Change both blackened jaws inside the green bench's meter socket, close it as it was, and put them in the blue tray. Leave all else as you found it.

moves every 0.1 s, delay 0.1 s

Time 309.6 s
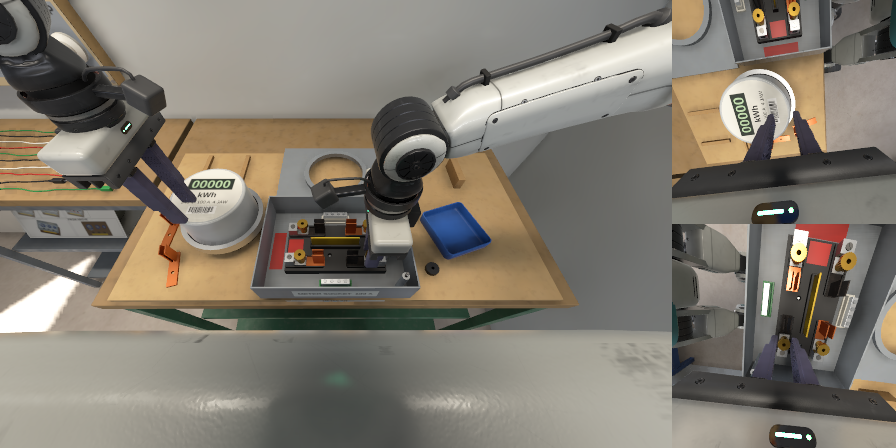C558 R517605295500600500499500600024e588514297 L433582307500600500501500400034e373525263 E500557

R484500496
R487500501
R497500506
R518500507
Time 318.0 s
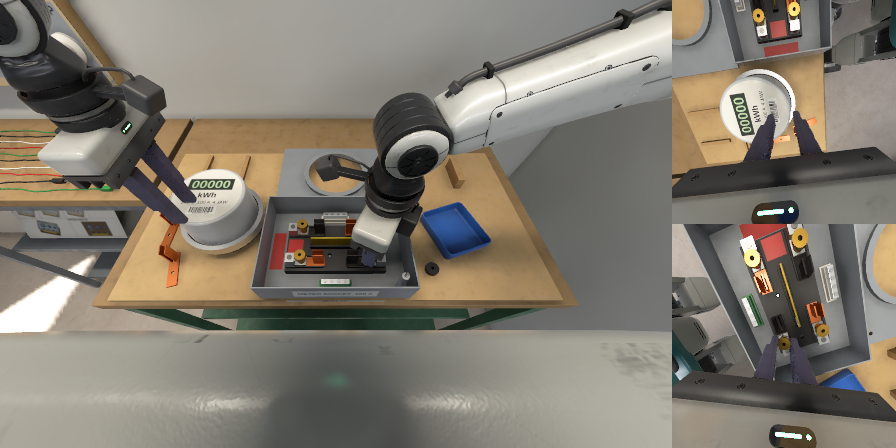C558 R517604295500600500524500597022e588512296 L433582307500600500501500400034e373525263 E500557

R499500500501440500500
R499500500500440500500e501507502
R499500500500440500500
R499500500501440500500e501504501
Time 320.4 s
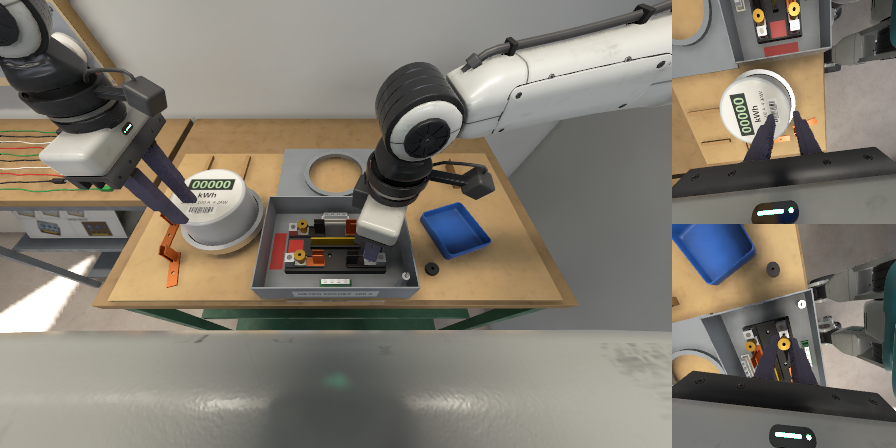C558 R519594296500600501461501408022e593514295 L435583307500600500501500400034e374525264 E500557

R529487507499516500500 L534503495
R541493510500521500500 L547504494
R548496512500524500500 L554505493e532491537
R551497512500526499500 L556505492e537490537
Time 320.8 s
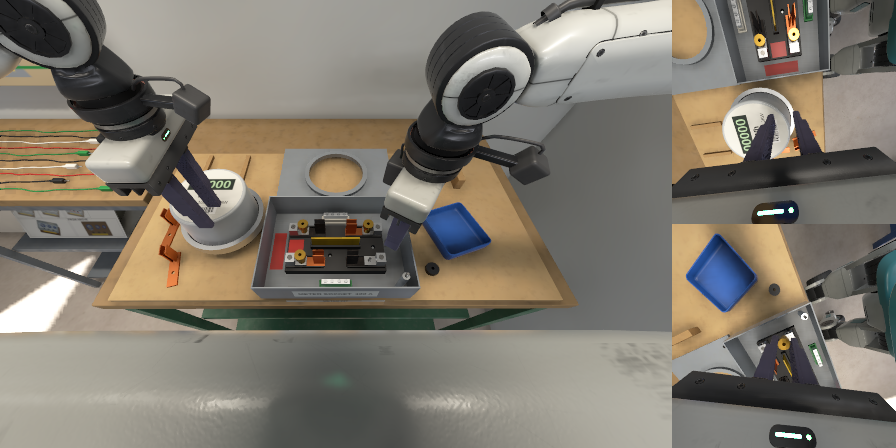C558 R532590299499600500440500420022e608515286 L450584305500600500501500400034e383522277 E500557

R551498512500527499500 L556507492e541494536
R550497512500526499500 L555509492e544496533
R548497512500525499500 L555510493e547498530
R544497511500523499500 L556509493e550500527
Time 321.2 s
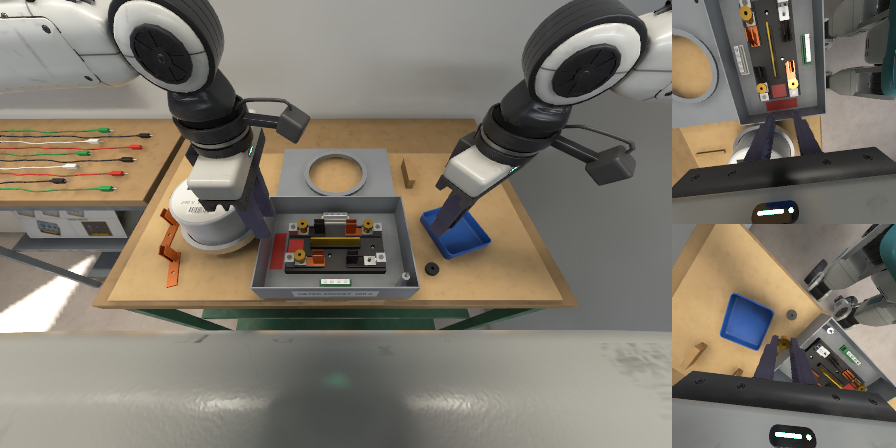C558 R553589305500600500414499450022e623518271 L474587302499600500501500400034e403519292 E500557

R533498508500517499500 L556509493e551499522
R522499505500511499500 L556510493
R510500503500506500500 L555510493
L554509492
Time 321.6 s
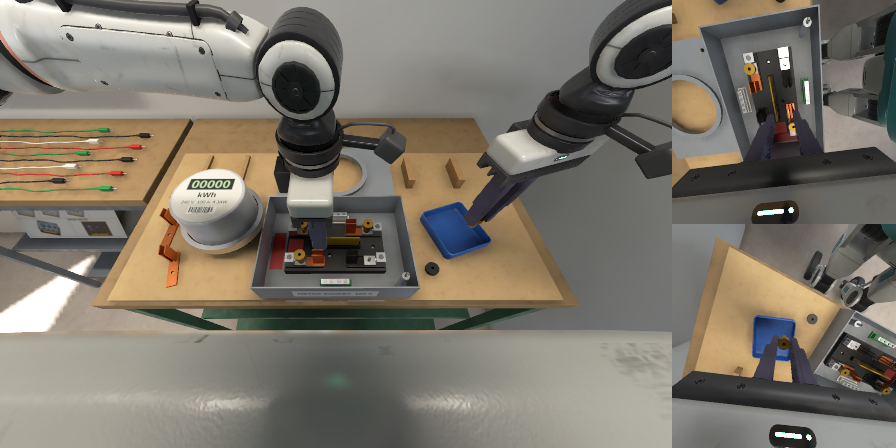C558 R566588308500600499404500471022e628520265 L499592299499600500501500400034e427520301 E500557

R500500500 L551510493
L545511494
L530510496e528505500
L516509498e515501499
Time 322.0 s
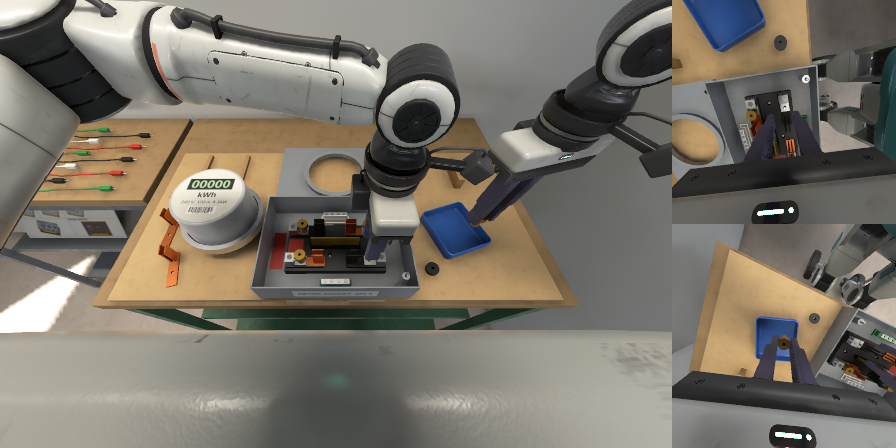C558 R566588308500600499404500472022e627520265 L520597296499600500501500400034e446523302 E500557

L506506500e503502500
Le501501500
hold
hold
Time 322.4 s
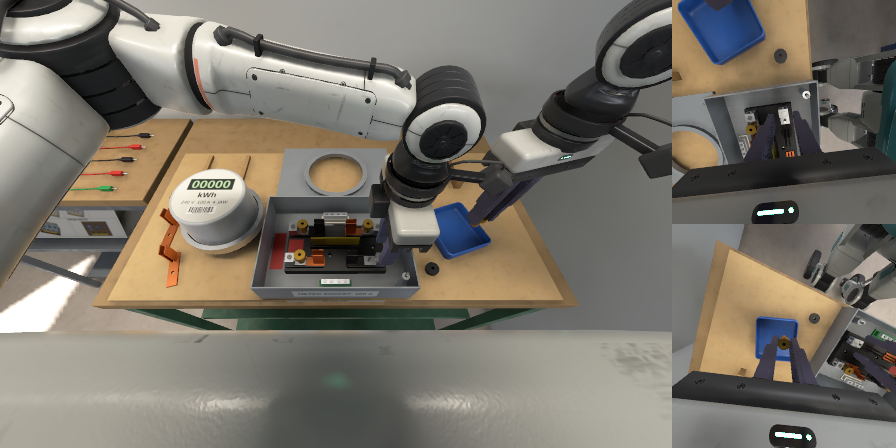C558 R566588308500600499404500472022e628521265 L522598296500600500501500400034e448523302 E500557

hold
L499503501
L499508501
L500514501
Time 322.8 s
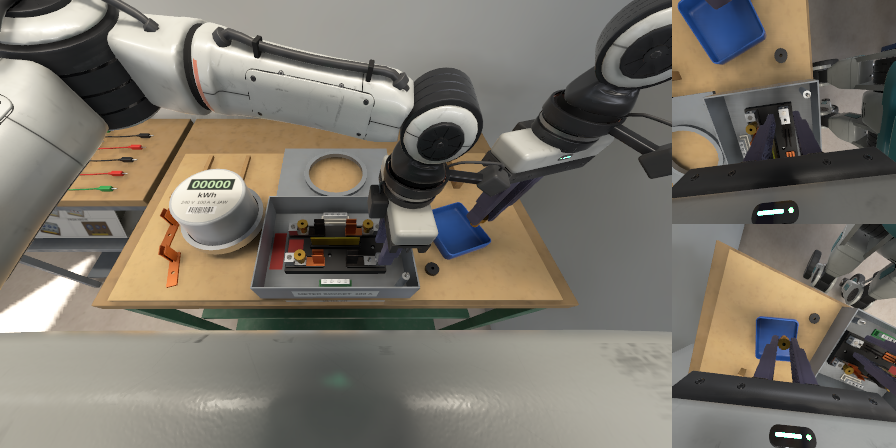C558 R566589308500600499404500472022e628521265 L522600296500600500501500400034e448524302 E500557

L500519500
L500520500
L500517500
L500511500
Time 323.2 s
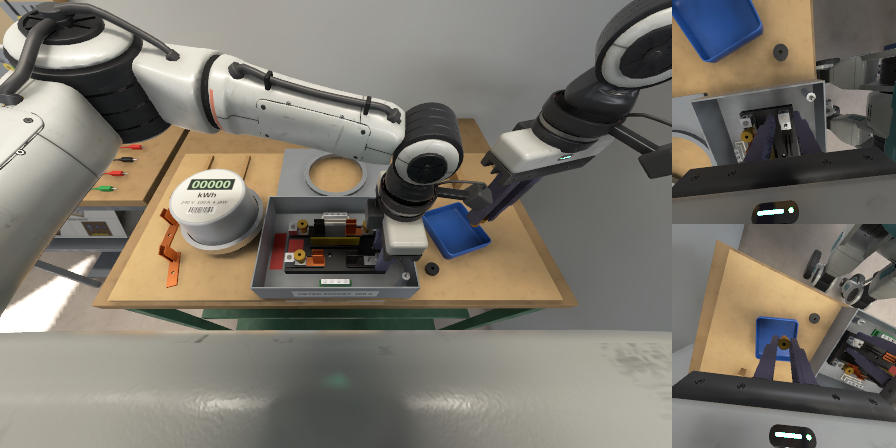C558 R566589308500600499404500472022e628521265 L522608296500600500501500400034e448528303 E500557

L500506500
hold
hold
L500500500500499500466
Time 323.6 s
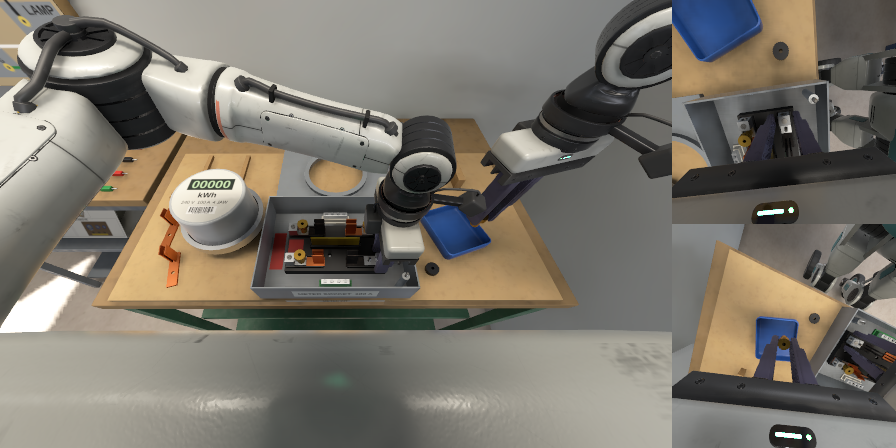C558 R566589308500600499404500472022e628521265 L522609296500600500501500400034e448529303 E500557

hold
hold
hold
hold
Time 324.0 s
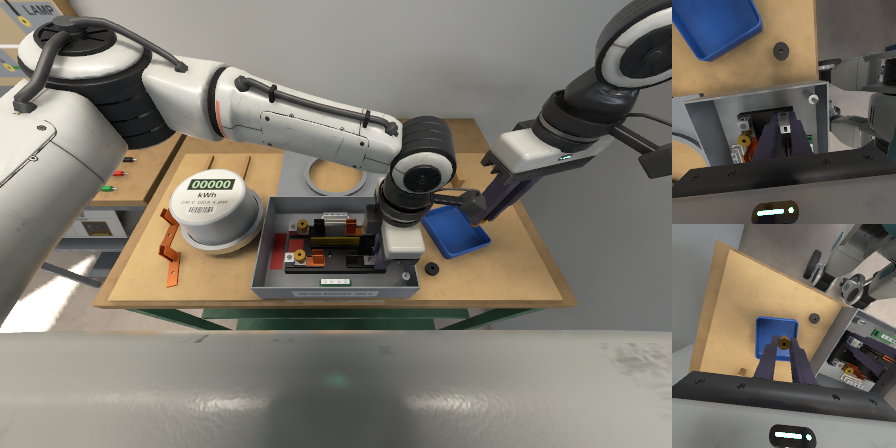C558 R566589308500600499404500472022e628521265 L522609296500600500502500400019e448529303 E500557

hold
L500495500
L500489500
L500481500
L499475500
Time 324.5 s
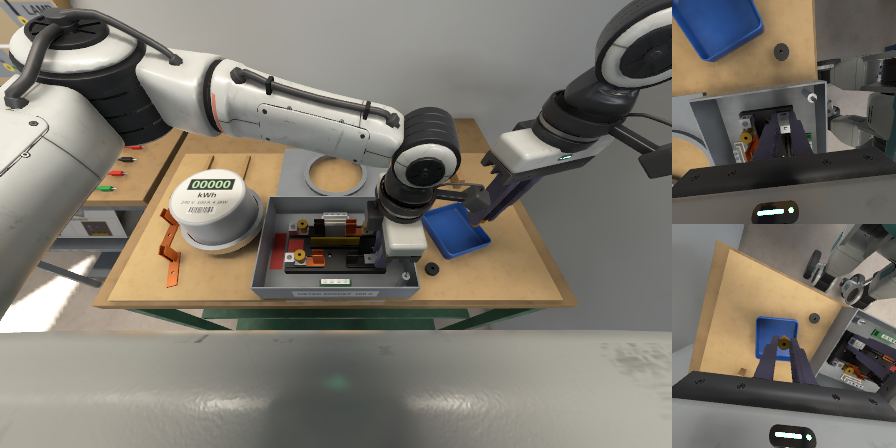C558 R566589308500600499404500472022e628521265 L522605296500600500502500400019e448527303 E500557

L492474500
L484477499e483485499
L470486499e470488499
L457493499e457495499
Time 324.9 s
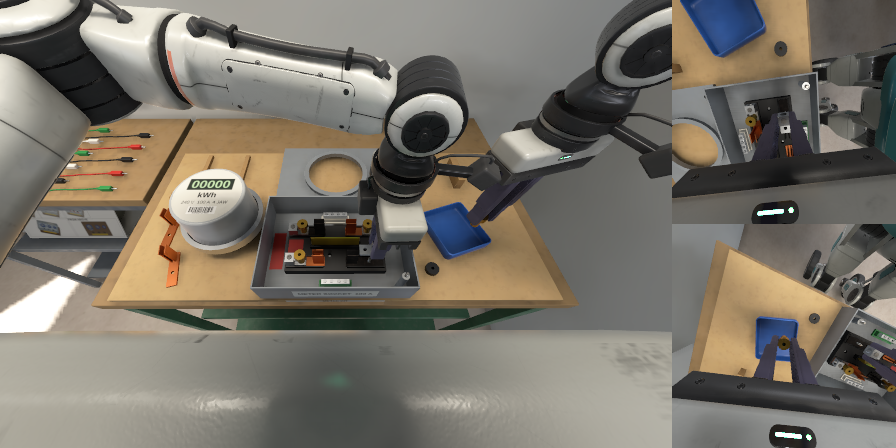C558 R566588308500600499404499472022e627520265 L512595296500600501502501400019e440521302 E500557

L448498499e449499496
L445500498e446498491
L445501498
L445500498
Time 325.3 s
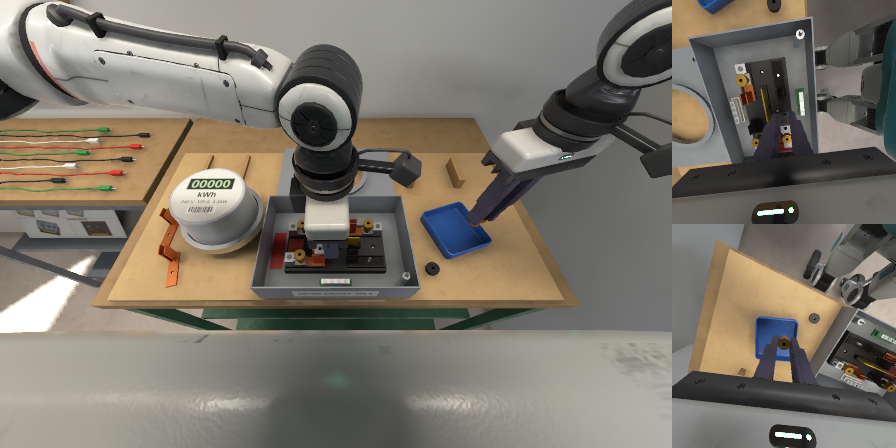C558 R566588308500600499404499472022e628520264 L489594295501600501502501400019e416520298 E500557

L444500498
L445500499
L446501499
L448503499e454505465
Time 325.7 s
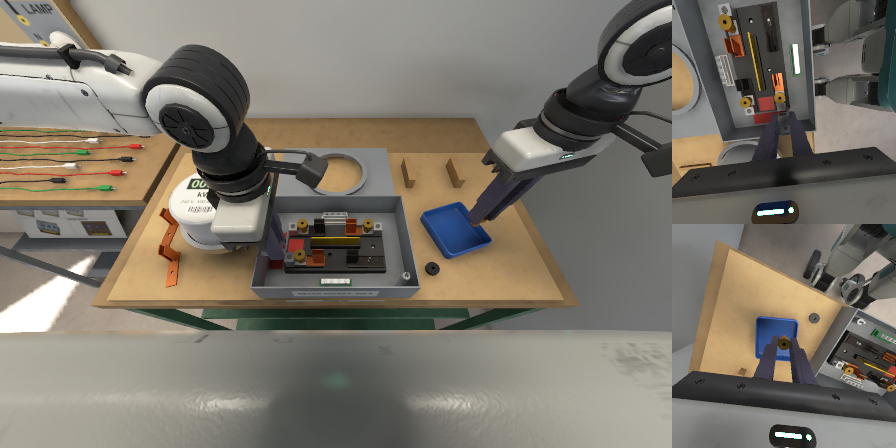C558 R566588308500600499404499472022e628520264 L468594294501600500502500400019e393523286 E500557

L457511498e465506469
R500500500501500499500 L470520499
L484530500
L494537500
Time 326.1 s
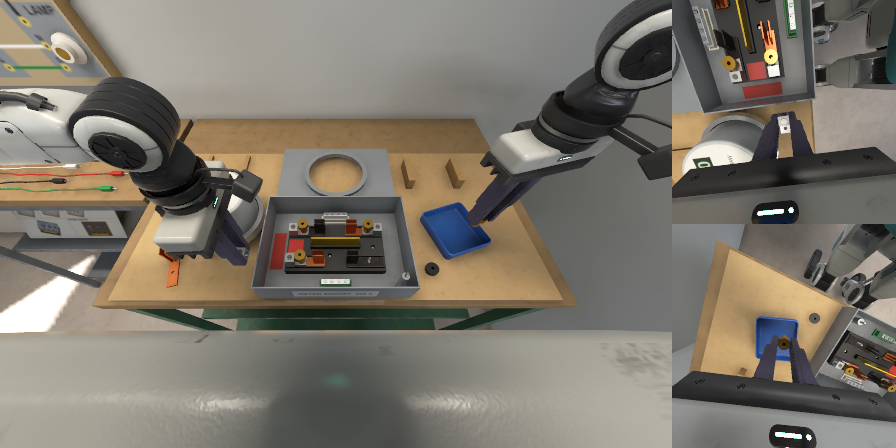C558 R566589308501600500404501472022e628520265 L454603293500600500502500400019e381528276 E500557

L499535500
L500528500
L500517500
L501509501500500500515
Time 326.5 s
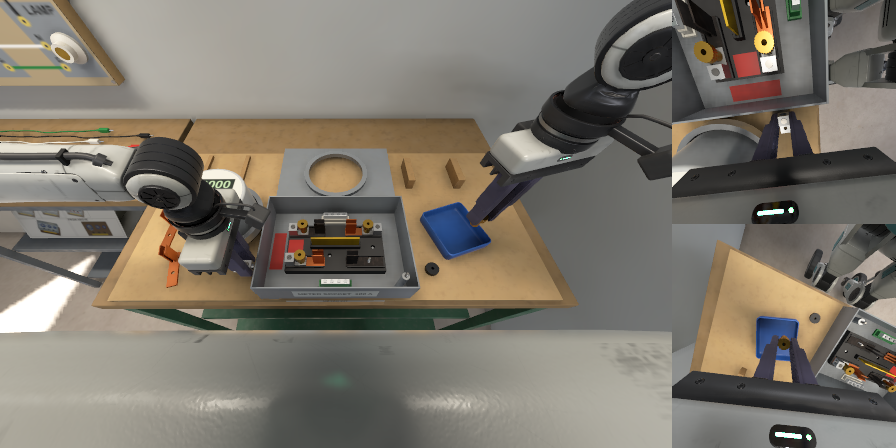C558 R566589308501600500404501472022e628520265 L454616293500600500502500400019e382535277 E500557

hold
hold
hold
hold
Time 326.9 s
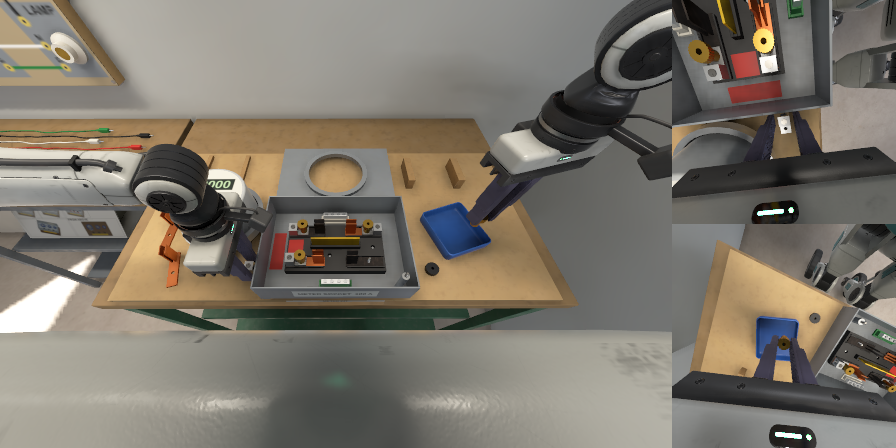C558 R566589308501600500404501472022e628520265 L454616293500600500502500400034e382535277 E500557

hold
L500494500
L500488500
L500479500
L500472499
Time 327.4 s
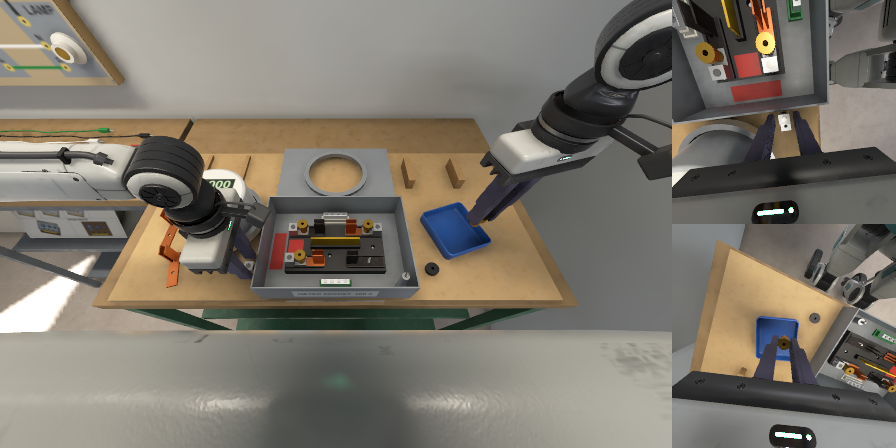C558 R566589308501600500404501472022e628520265 L454610293500600500502500400034e381533276 E500557

L501467500e499483498
L504468500500501500494e501481500
L514474500
L525483501
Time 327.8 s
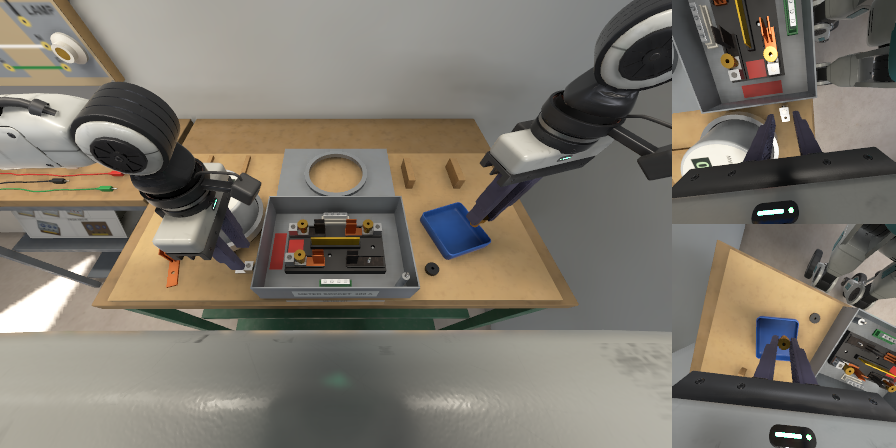C558 R566588308501600500404501472022e628520265 L456598293500600500501500400034e383526278 E500557

L538491502
L548497502
L552500501
L552500501e551495528
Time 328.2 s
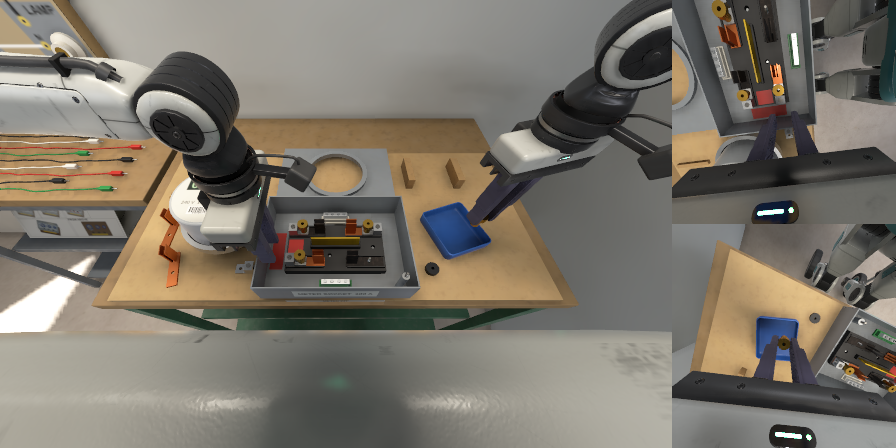C558 R566588308501600500404501472022e627520265 L475596294499600500501500400028e401523292 E500557

L553500502e551494523
L552500502e550497518
L549501501e547499513
R500499500500500501500 L545501501
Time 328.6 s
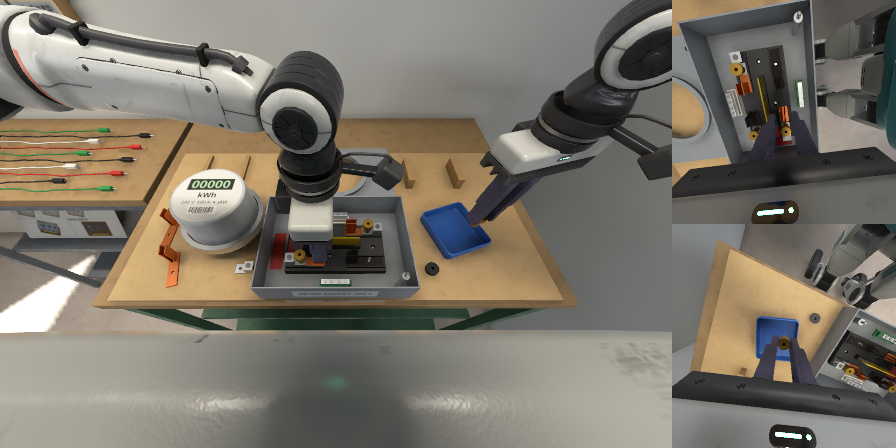C558 R566588308501600500404501472022e627520265 L498596295499600500501500400028e424521300 E500557

L533501501
L520502501
L508502501
hold
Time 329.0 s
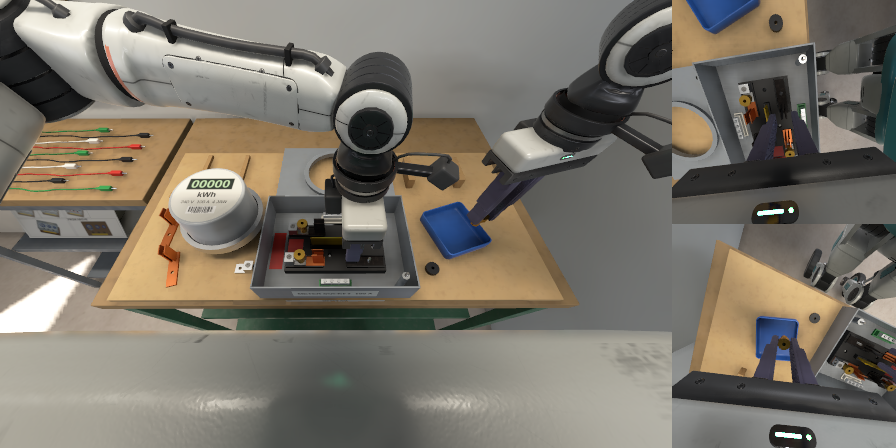C558 R566588308500600500404500472022e628520264 L508596296500600500501500400028e434522302 E500557

L500501500
hold
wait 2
L499503500
L499508500
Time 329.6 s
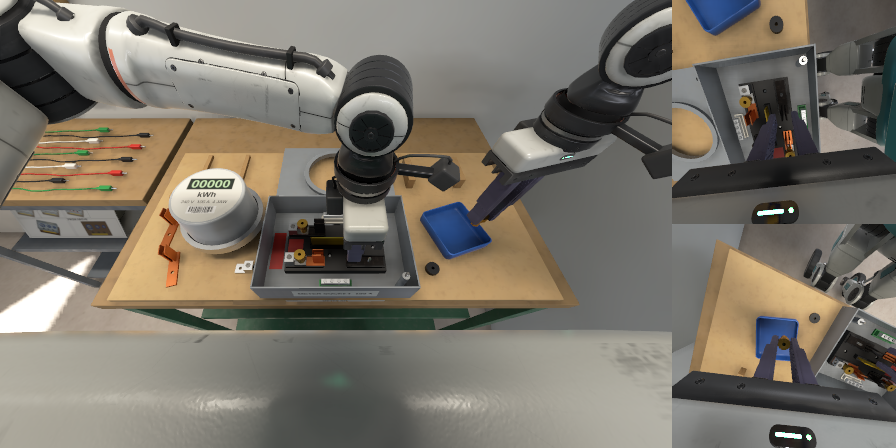C558 R566588308500600500404500472022e628520264 L508597296500600500501500400028e433522302 E500557

L500515500
L500520500
L500521500
L500519500
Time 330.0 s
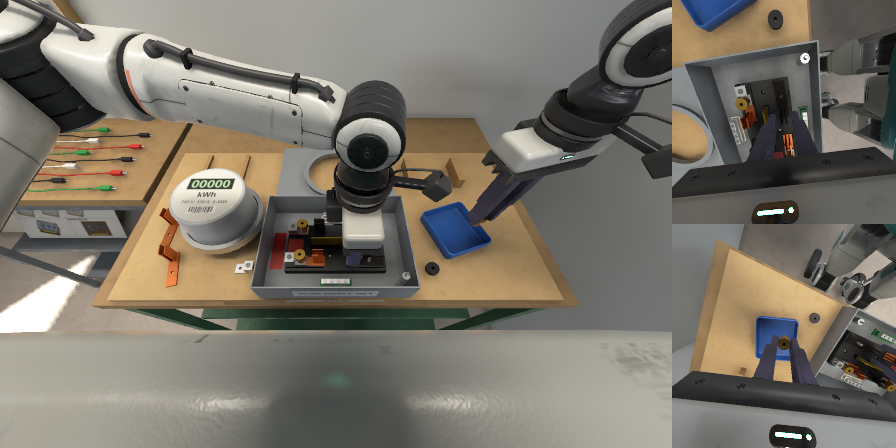C558 R566588308500600500404500472022e628520264 L508605295500600500501500400028e434526303 E500557

L500513500
L500506500
L500502500
hold
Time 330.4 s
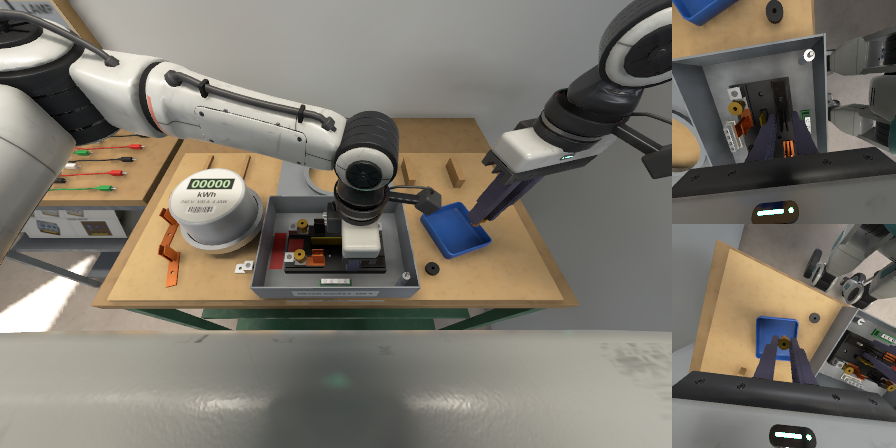C558 R566588308500600500404500472022e628520264 L508608296500600500501500400028e434528303 E500557

L500500500500500500472
hold
hold
hold
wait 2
